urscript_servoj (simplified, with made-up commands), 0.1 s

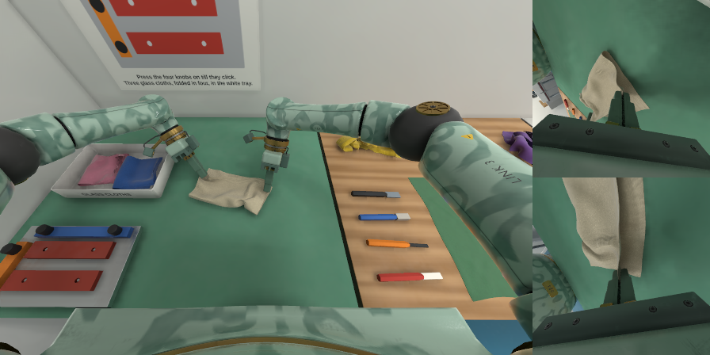R joints 92 8 -105 66 151 -98 4, 455 -5 828, -51 16 -84, 83 -17 -53, 2. L joints 90 38 -102 66 158 -98 156, 507 204 831, -42 -47 -77, 83 14 -54, 2. Torso joints 267. Base. Head 0 55. Camera 168 0 1291, 57 0 -82, 0 -100 0
right: servoj([1.6123, 0.1419, -1.8338, 1.1462, 2.6347, -1.7126, 0.0659])
right: rq_move(251)
left: servoj([1.5763, 0.6582, -1.7845, 1.1584, 2.7657, -1.7151, 2.7248])
left: rq_move(251)
set_torso([0.267])
set_base([0.000, 0.000, 0.0000])
set_head([-0.0014, 0.9596])

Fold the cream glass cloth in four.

right: servoj([1.6092, 0.1427, -1.8233, 1.1447, 2.6320, -1.7230, 0.0734])
right: rq_move(205)
left: servoj([1.5778, 0.6606, -1.7847, 1.1626, 2.7661, -1.7150, 2.7268])
left: rq_move(209)
set_head([-0.0038, 0.9613])
